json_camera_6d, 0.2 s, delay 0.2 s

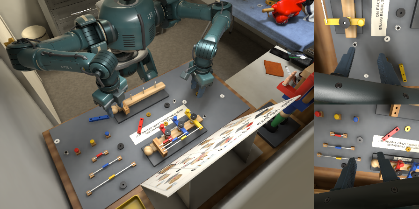R -148 16 716, -2 60 80, 56 -66 50, 41. L 167 -59 851, 0 61 79, -37 -73 57, 45. Base. Camera 1699, 2 -59 -80
{"right": {"position": [-0.148, 0.016, 0.716], "rotation": [-0.826, -0.461, 0.326, 0.564, -0.657, 0.501], "gripper": 0.041}, "left": {"position": [0.167, -0.059, 0.851], "rotation": [-0.930, 0.293, -0.223, -0.368, -0.733, 0.572], "gripper": 0.045}, "base": [0.000, 0.000, 0.000]}

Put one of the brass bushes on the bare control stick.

{"right": {"position": [-0.228, 0.071, 0.748], "rotation": [-0.745, -0.544, 0.385, 0.667, -0.594, 0.450], "gripper": 0.036}, "left": {"position": [0.099, -0.018, 0.857], "rotation": [-0.321, 0.679, -0.660, -0.946, -0.200, 0.255], "gripper": 0.036}, "base": [0.000, 0.000, 0.000]}
